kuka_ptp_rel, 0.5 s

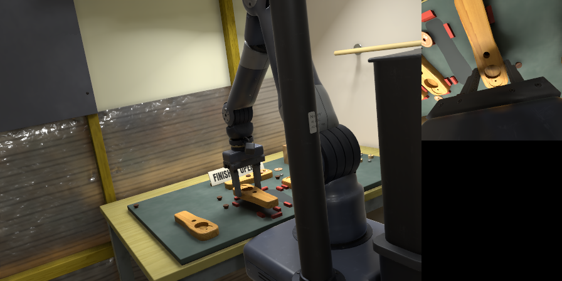R joints 0 24 115 0 41 1, 378 0 64, 0 0 -100, 2 100 0, 57. Torso joints 519. Base. Camera -515 540 437, 88 -44 -20, -47 -87 -15

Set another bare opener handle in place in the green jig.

PTP_REL {A1 -0.02, A2 0.49, A3 0.27, A4 0.00, A5 -0.76, A6 0.02}
GRIP(46.9)
